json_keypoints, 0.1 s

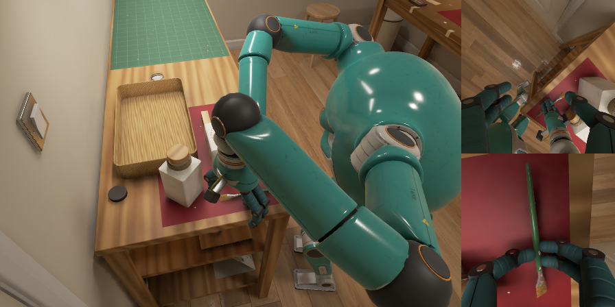R 370 177 803, -1 -1 -100, -27 96 -1, 5, tips 0 -12 129, 12 10 130, -12 11 130. L 390 353 1016, 0 0 -100, 87 -49 0, 85, tips 0 52 145, 12 -50 146, -12 -51 147. Base. Camera 359 691 1542, 8 -67 -74, -99 -12 0
{"right": {"points": [371.1, 178.6, 922.7, 373.4, 165.1, 802.8, 366.6, 189.1, 802.6], "thumb": [0.0, -12.0, 128.6], "index": [11.5, 9.6, 130.2], "middle": [-11.5, 10.6, 129.8]}, "left": {"points": [390.9, 352.8, 1136.5, 436.0, 326.7, 1016.3, 344.8, 378.6, 1016.7], "thumb": [0.0, 51.6, 145.1], "index": [11.5, -50.4, 146.4], "middle": [-11.5, -50.5, 146.7]}, "base": [0.0, 0.0, 0.000]}

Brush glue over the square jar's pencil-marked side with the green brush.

{"right": {"points": [371.0, 178.7, 929.8, 372.9, 166.8, 809.9, 367.0, 187.6, 809.7], "thumb": [0.0, -9.9, 127.5], "index": [11.5, 8.1, 129.3], "middle": [-11.5, 9.3, 129.3]}, "left": {"points": [391.0, 352.6, 1136.4, 436.2, 326.4, 1016.2, 344.7, 378.4, 1016.6], "thumb": [0.0, 51.8, 144.9], "index": [11.5, -50.7, 146.4], "middle": [-11.5, -51.0, 146.4]}}
